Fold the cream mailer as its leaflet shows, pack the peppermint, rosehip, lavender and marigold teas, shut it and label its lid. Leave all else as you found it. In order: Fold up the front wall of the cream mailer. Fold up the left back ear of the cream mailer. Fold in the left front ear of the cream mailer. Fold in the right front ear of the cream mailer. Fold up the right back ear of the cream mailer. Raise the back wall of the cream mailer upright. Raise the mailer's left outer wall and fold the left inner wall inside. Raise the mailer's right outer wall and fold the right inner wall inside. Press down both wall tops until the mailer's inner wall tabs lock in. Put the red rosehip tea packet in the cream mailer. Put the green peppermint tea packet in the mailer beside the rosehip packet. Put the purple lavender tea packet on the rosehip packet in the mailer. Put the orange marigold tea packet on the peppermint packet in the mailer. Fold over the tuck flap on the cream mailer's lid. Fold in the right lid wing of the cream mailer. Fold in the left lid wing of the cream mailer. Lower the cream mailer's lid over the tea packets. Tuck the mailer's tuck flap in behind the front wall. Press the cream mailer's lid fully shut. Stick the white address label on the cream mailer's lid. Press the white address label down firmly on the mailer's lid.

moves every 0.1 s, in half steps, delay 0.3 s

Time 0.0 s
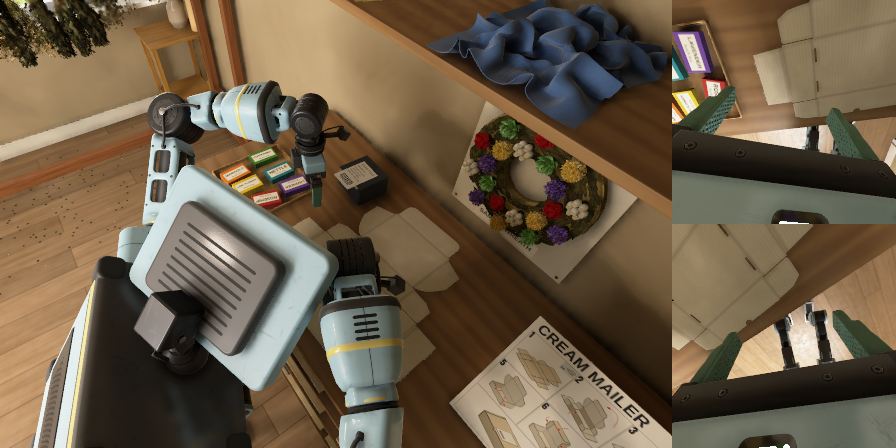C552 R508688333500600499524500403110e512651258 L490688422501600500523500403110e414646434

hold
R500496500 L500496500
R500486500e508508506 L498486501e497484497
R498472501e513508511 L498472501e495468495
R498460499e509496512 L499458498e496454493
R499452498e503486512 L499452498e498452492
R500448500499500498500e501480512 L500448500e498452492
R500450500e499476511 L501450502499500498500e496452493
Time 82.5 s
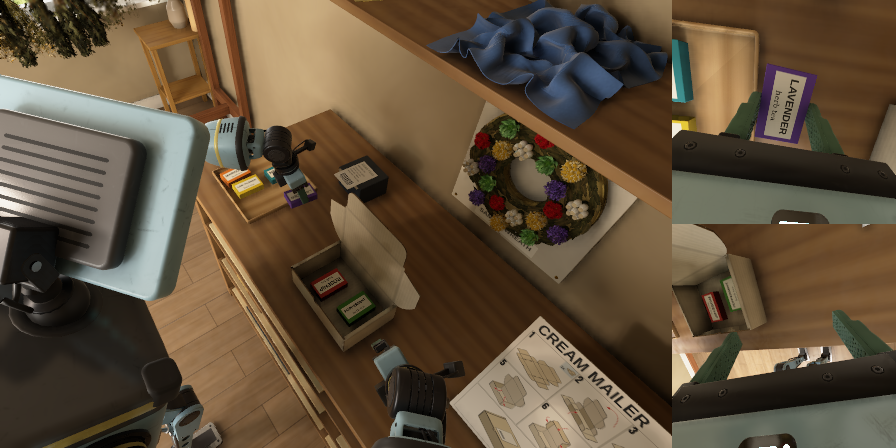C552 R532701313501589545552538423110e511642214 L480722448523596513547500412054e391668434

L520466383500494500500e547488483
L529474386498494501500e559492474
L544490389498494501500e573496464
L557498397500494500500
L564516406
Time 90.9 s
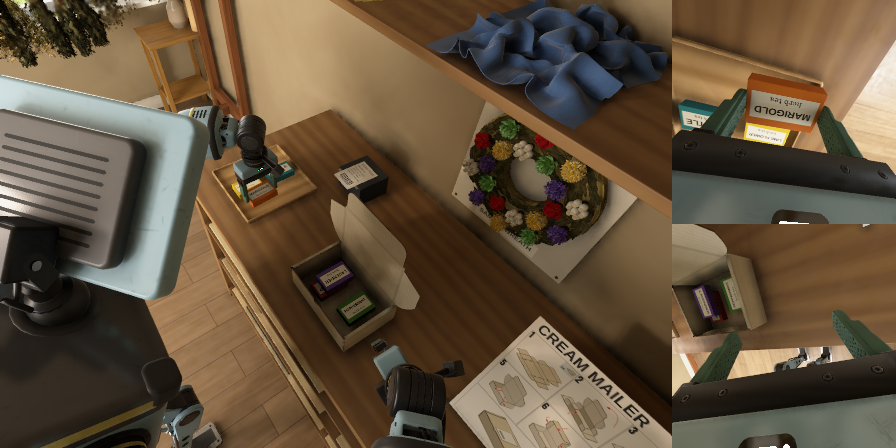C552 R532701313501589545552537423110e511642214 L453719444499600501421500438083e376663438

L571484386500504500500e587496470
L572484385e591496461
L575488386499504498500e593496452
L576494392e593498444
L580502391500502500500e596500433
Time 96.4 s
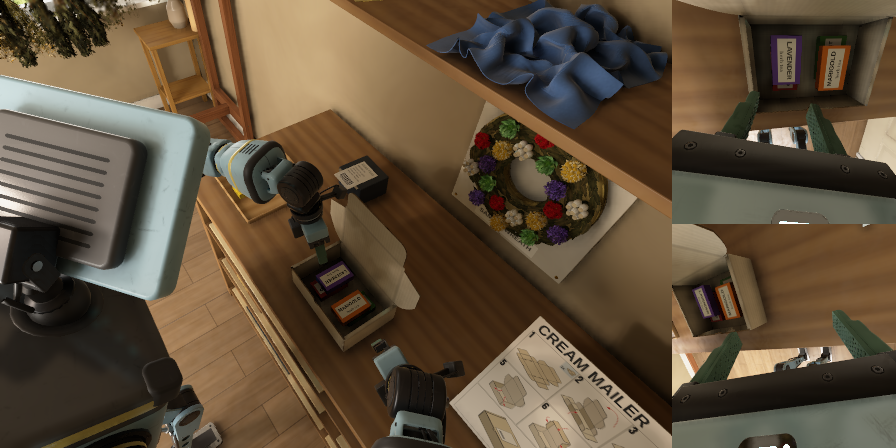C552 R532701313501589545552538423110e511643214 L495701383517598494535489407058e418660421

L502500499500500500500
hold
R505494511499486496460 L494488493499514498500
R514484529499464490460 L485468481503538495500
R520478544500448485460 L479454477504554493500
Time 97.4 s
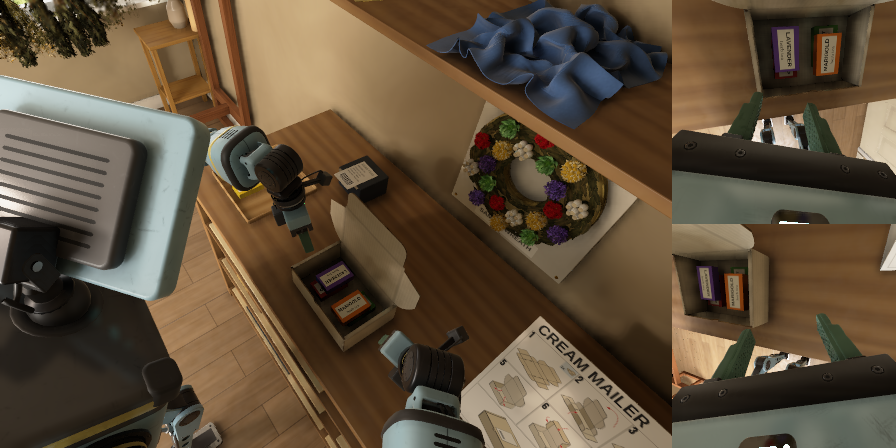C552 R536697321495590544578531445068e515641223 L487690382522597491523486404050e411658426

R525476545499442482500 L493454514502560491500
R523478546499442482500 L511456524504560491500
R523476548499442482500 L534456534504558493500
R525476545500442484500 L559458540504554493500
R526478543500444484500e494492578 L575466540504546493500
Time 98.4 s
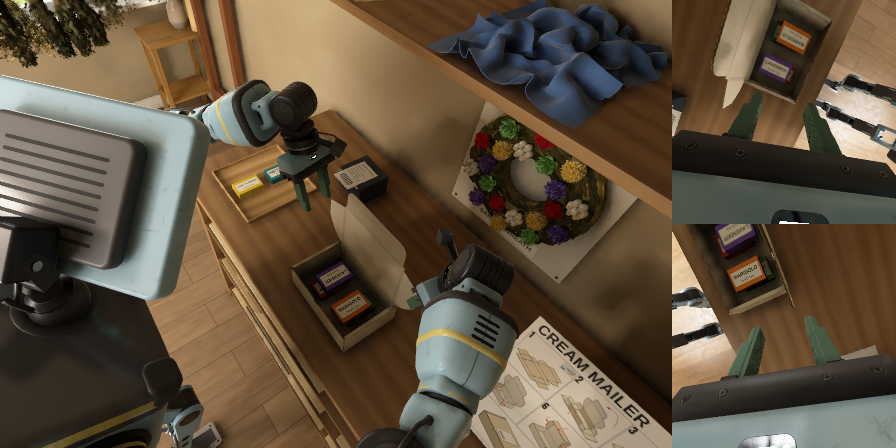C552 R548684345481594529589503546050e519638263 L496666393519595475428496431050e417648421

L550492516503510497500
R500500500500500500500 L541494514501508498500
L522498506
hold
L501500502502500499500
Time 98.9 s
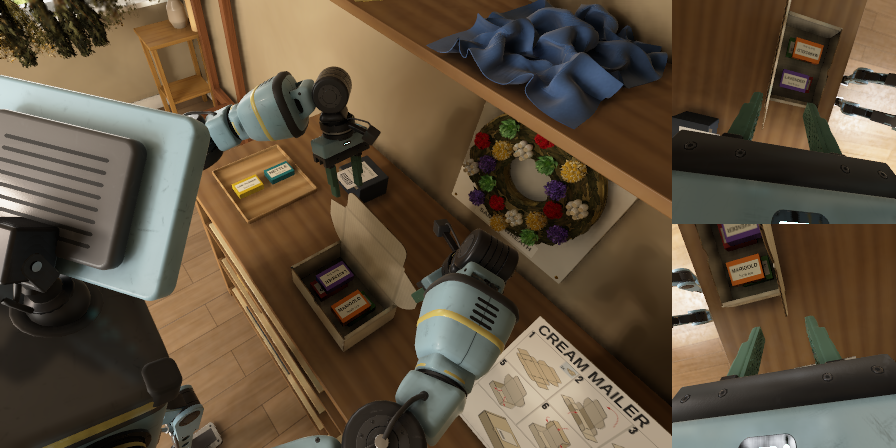C552 R549683348481595527583500556050e518638268 L512663398518595473418499443050e431640406

hold
hold
hold
hold
R500498500
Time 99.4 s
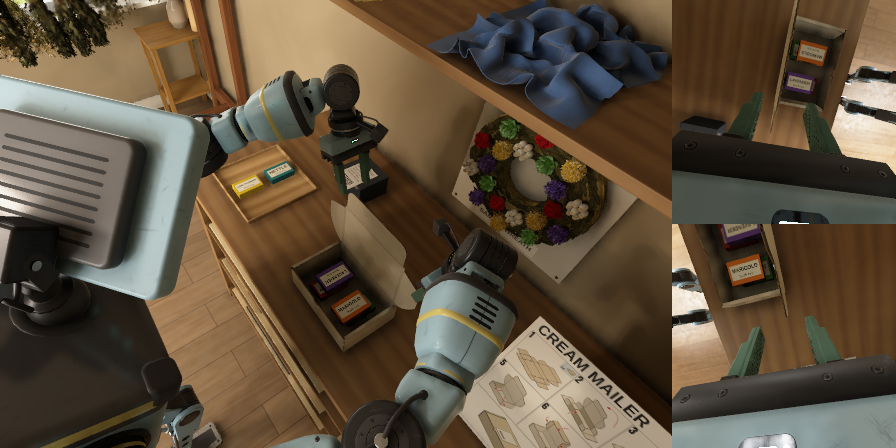C552 R549683348481595527583500556050e518638268 L515663399518595473417500444050e434638401

hold
hold
hold
R497528511500498500492 L507526494500500500492
R493556521 L513554486500498500500
R494570522 L514566484
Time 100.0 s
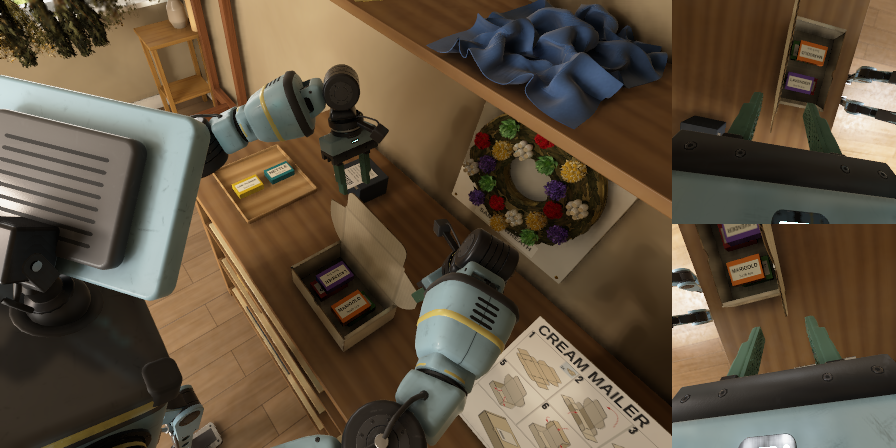C552 R549682348481595527583500556050e518638268 L515663399518595473417500444050e434638401

R495556518499500498492e501520510 L513552488500498500492e498526509
R494534510e499506504 L506532492
R497512503500502500492e501504502 L501510496501500498492
R498502501e499502496 L499502498
R498504501500502500492 L499504498503500495492
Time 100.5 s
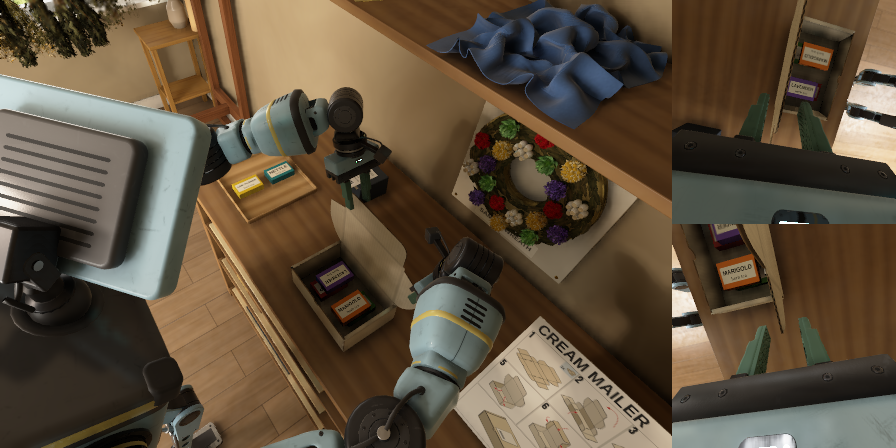C552 R548695352481595526582500557034e518644271 L518674396518595474418500443034e434645403

R500500500 L497502497509500487500
R499500498501500498492 L491504496515500479492
R498500499 L488502495517500472500
R498500499501500498496 L488502493522500467496
R498500499 L487506489527502462500
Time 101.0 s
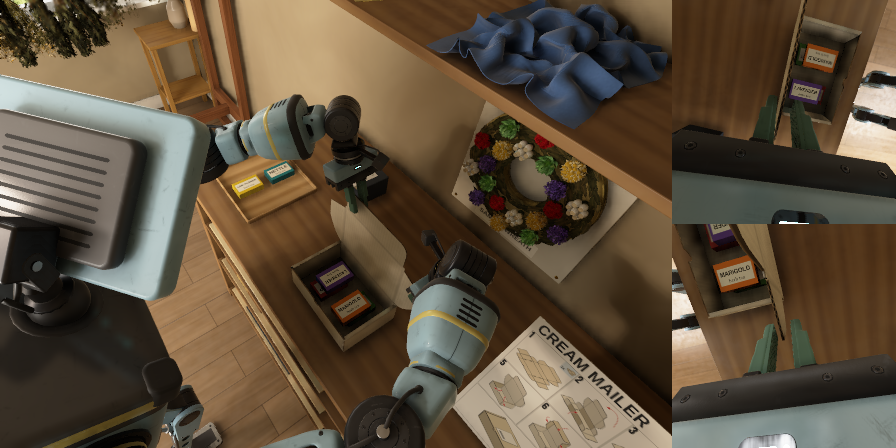C552 R548696352482595527583500556018e519644271 L518676395523595477418506443018e431647407

R499500498502500499497 L487508489532502456497
L487510491531500454500
L490510492531500454500e451522534
L490512492533500454500
L490514492533502454500
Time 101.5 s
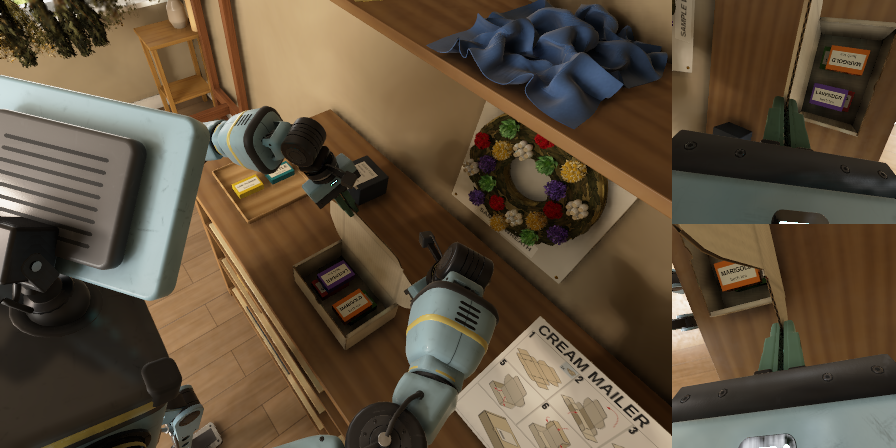C552 R547696352484595528583498556002e519644269 L514677393553585498426544449003e417654422

L492514494533500454500
L495516495533500454500
L495516497533500454500
L497516497534500456500
L498516499534500456500
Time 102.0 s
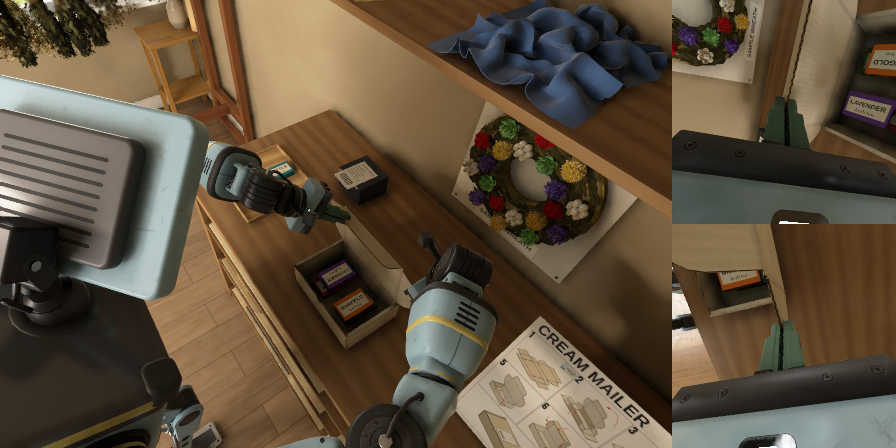C552 R547696352484595528583497556002e519644268 L511680391583553518454583468003e406663429

L499516498533500454500e484566488
L502516499533500454500e488564485
L502514499535498453500e492562479
L502514499535498453526e496560476
L500510500523500469500
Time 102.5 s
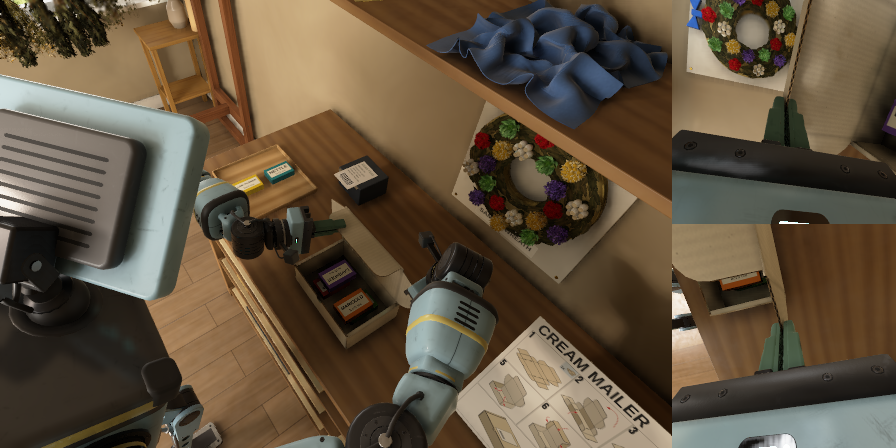C552 R547696352484595528583497556002e519644269 L509684390596512527490599493003e400681428

L495506497506500492500
L486500495497498505500
L473500493493498512511
L463500500488498518500
L456496508484500525500
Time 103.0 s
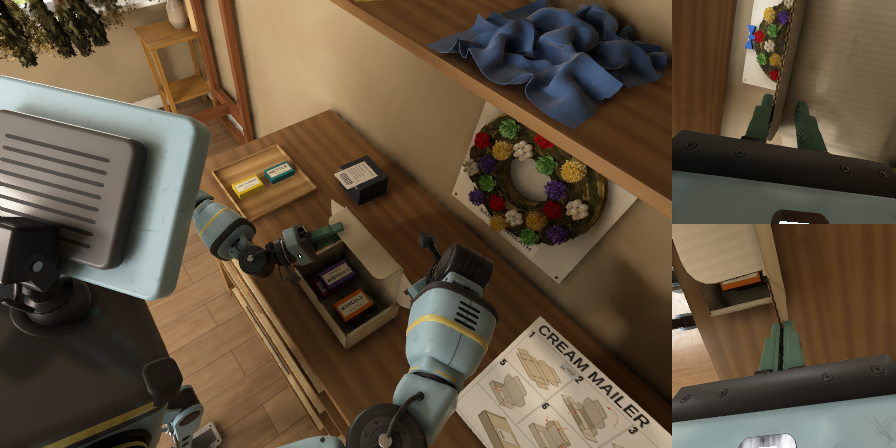C552 R547696352484595528583497556002e519644269 L509688390593472524525596516029e398692424

L460492519478500533500
L465484530472500541500e468432536
L471480537470500543500e472418535
L476480540469500546500e473414530
R498500501 L477484539469500546500e475420523
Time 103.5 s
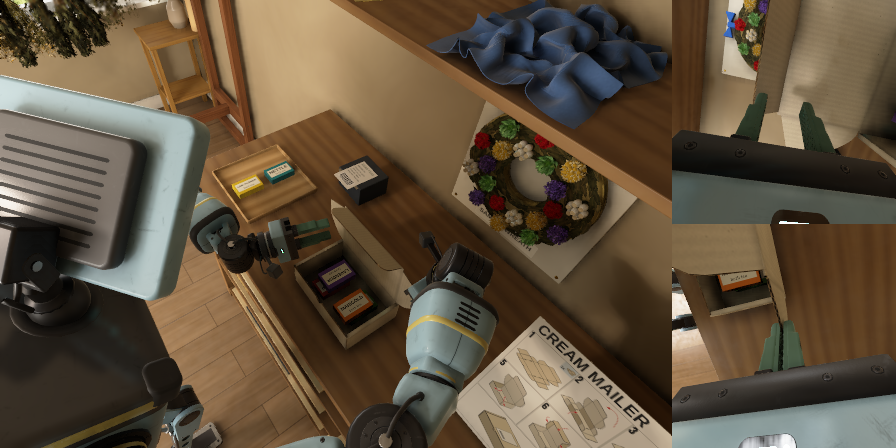C552 R547696352484595528583498556002e519644269 L501687390596490527509599506040e391687429

L481482538469500546510
L487490537467498546500
L495494535467498546500
L506502536465500553500e528468495
L518510537458500559500
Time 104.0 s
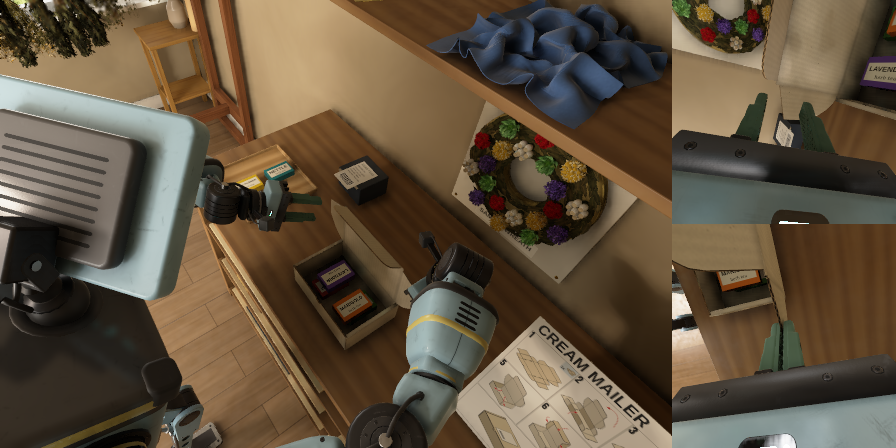C552 R547696352484595528583498556002e519644269 L493682401589539523466591477042e384666436

L523516531457500557500
L522510529462500552500
L519510526467500548500
L518508522472500541500
L515506519476500535500
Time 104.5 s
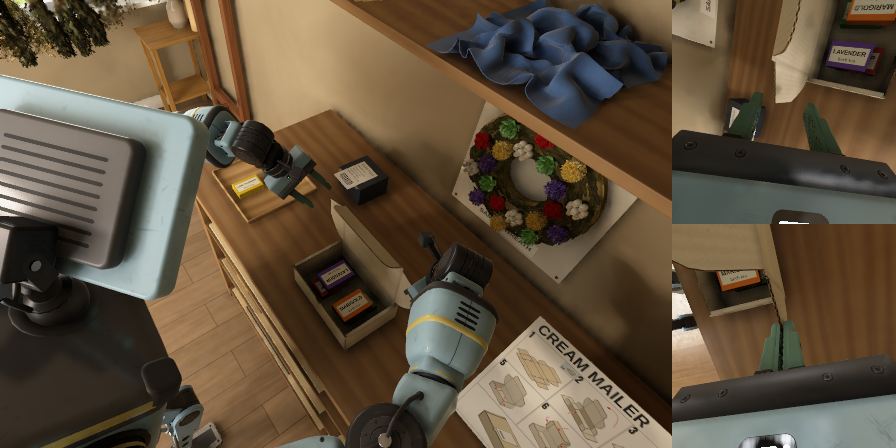C552 R547696352484595528583498556002e519644269 L496682411559581502430553451050e393656434

L514504521478500533500
L513502517481498528500
hold
hold
hold
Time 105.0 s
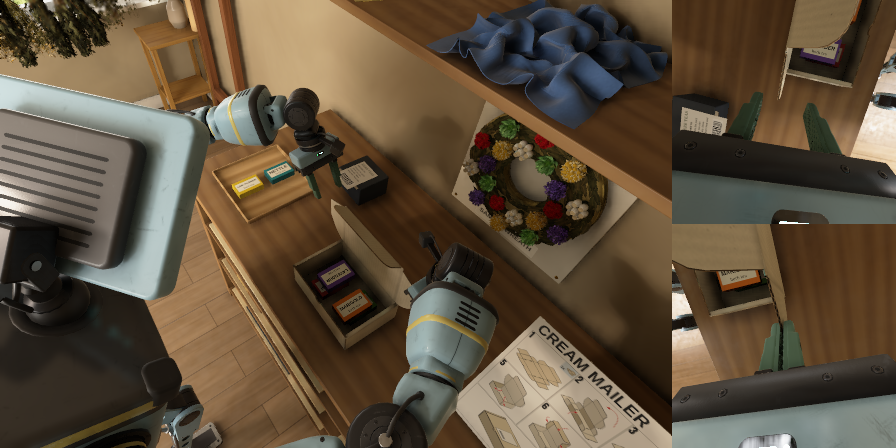C552 R547696352484595528583498556002e519644269 L501684417525594478418509444050e412652425

L499500502500500500500
hold
hold
L509524495500500500492
L516548490
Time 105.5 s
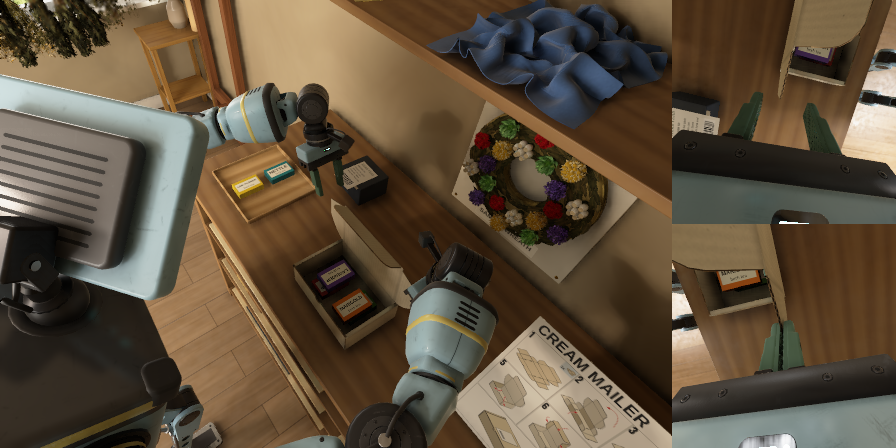C552 R547696352484595528583498556002e519644269 L501684418519595474418502443050e417651422

L517556487500502500500
L514546490
L507528494
L501512498500498500492e499498502
L500502500500496500492
